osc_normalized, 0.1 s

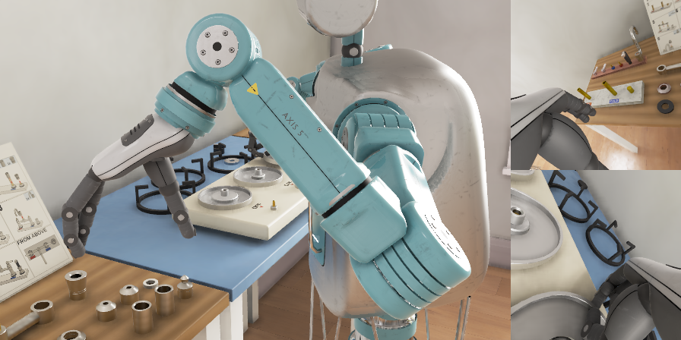R 241 -659 56, -3 -1 -100, 100 4 -3, 0, tips 18 37 106, 19 52 109, 6 45 63. L 389 488 341, 0 0 -100, -97 -25 0, 96, tips 15 12 123, 21 -106 124, 4 -106 125. Base. Camera 250 1107 628, 1 -95 -33, -100 0 -2

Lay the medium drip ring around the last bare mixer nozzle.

[0.001, 0.000, -0.022, 0.000, 0.000, 0.000, 0.99, 0.000, 0.000, 0.000, 0.000, 0.000, 0.000, 0.000, 0.000, 0.000, 0.000, 0.000, 0.000, 0.000, 0.000, 0.000, -1.00, 0.000, 0.000, 0.000, 0.000, 0.000, 0.000, 0.000, 0.000, 0.000, 0.000, 0.000, 0.000]
